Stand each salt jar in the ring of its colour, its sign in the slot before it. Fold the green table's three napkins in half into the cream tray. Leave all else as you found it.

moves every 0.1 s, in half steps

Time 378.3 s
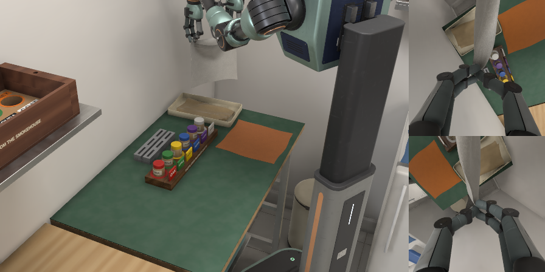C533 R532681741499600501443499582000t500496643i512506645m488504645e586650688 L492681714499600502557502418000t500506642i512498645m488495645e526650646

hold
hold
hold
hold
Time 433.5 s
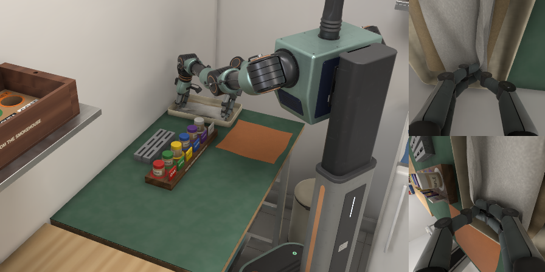C533 R525769715470571437528570566000t500496642i512506645m488504645e598711697 L477769735485597517459509409000t500503646i512496647m488495647e520698654

hold
L505498496
R503496500502498499500 L506498501503500500500
R504498502 L508498504506500498500
R505498504503498498500 L509498508509500498500
R506498505503498498500 L510500510509498498500
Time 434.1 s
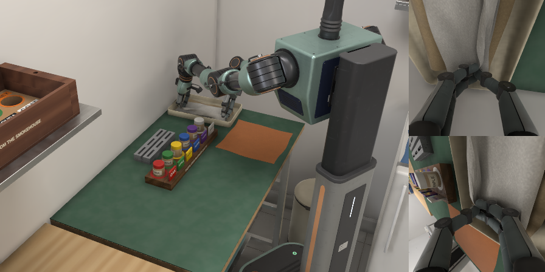C533 R525769715471572437528569566000t500496642i512506645m488504645e598709697 L478769736486597519459512410000t500503646i512496647m488495647e521699653

R506496505505498496500 L511498511509498498500
R506496505506500498500 L510496510508498497500
R505498504504500499500 L509496508508498497500
R504498502 L508496507506500498500
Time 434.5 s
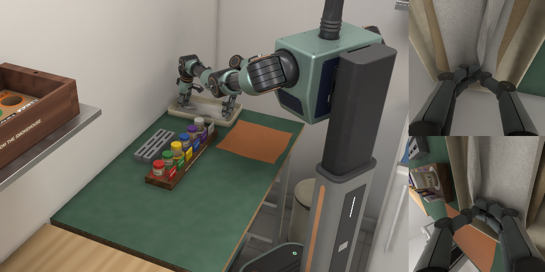C533 R526769717473575439529566569000t500496642i512506645m488504645e598709697 L479769739488596525460518410000t500503646i512496647m488495647e521700653

R504496502502500499500 L505498504504500499500
L506498501
hold
hold
